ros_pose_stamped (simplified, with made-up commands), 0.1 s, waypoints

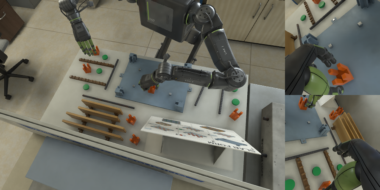R 402 -256 191, -1 0 -100, 50 87 0, 96, tips 15 -12 123, 21 106 124, 4 106 125, -13 107 122, -28 104 102. L 381 130 65, -6 11 -99, -33 94 12, 51, tips 15 -14 124, 24 -80 125, 7 -80 125, -10 -41 65, -21 -39 58. Base. Camera 740 435 916, -31 -33 -89, -59 80 -9
right_pose: {position: {x: 0.4016, y: -0.2557, z: 0.1910}, orientation: {x: -0.258, y: -0.966, z: -0.001, w: 0.004}}
right_gripper: {position: 0.0960}
right_thumb: {thumb_x: 0.0149, thumb_y: -0.0120, thumb_z: 0.1231}
right_index: {index_x: 0.0211, index_y: 0.1056, index_z: 0.1242}
right_middle: {middle_x: 0.0040, middle_y: 0.1063, middle_z: 0.1253}
right_ring: {ring_x: -0.0125, ring_y: 0.1067, ring_z: 0.1216}
right_little: {little_x: -0.0281, little_y: 0.1044, little_z: 0.1022}
left_pose: {position: {x: 0.3808, y: 0.1301, z: 0.0651}, orientation: {x: 0.168, y: -0.984, z: -0.058, w: 0.019}}
left_gripper: {position: 0.0512}
left_thumb: {thumb_x: 0.0147, thumb_y: -0.0139, thumb_z: 0.1241}
left_index: {index_x: 0.0237, index_y: -0.0800, index_z: 0.1252}
left_middle: {middle_x: 0.0066, middle_y: -0.0802, middle_z: 0.1251}
left_ring: {ring_x: -0.0098, ring_y: -0.0409, ring_z: 0.0646}
left_little: {little_x: -0.0212, little_y: -0.0388, little_z: 0.0581}
base: {forward: 0.0000, left: 0.0000, turn_left: 0.000}

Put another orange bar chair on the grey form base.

right_pose: {position: {x: 0.4017, y: -0.2558, z: 0.1909}, orientation: {x: -0.258, y: -0.966, z: -0.001, w: 0.003}}
left_pose: {position: {x: 0.4225, y: 0.1333, z: 0.1057}, orientation: {x: 0.170, y: -0.983, z: -0.061, w: 0.018}}
left_gripper: {position: 0.0517}
left_thumb: {thumb_x: 0.0149, thumb_y: -0.0137, thumb_z: 0.1241}
left_index: {index_x: 0.0237, index_y: -0.0804, index_z: 0.1252}
left_middle: {middle_x: 0.0066, middle_y: -0.0806, middle_z: 0.1251}
left_ring: {ring_x: -0.0098, ring_y: -0.0399, ring_z: 0.0660}
left_little: {little_x: -0.0208, little_y: -0.0387, little_z: 0.0597}
